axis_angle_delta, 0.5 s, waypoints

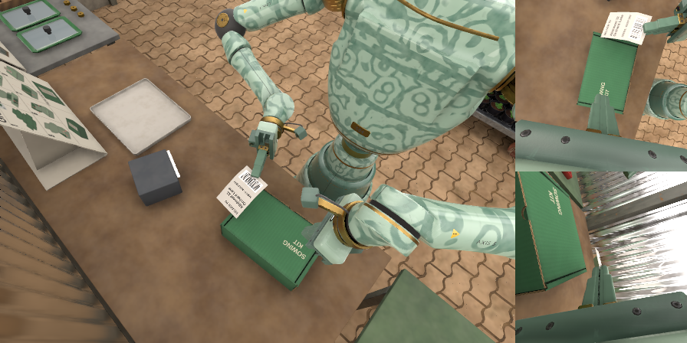R 478 -119 162, 90 41 -16, 18 -1 98, 0. L 551 75 251, 2 -36 -93, -100 -7 1, 0. Base. Camera 776 90 773, -43 -29 -85, -65 75 7

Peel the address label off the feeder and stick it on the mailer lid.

right position: 0.4 9.0 -2.6; rotation: -0.02 -0.24 0.97 8.2; gripper: 0.0
left position: 1.6 -8.2 -7.6; rotation: -0.98 -0.20 -0.08 3.5
base: 0.0 0.0 0.0
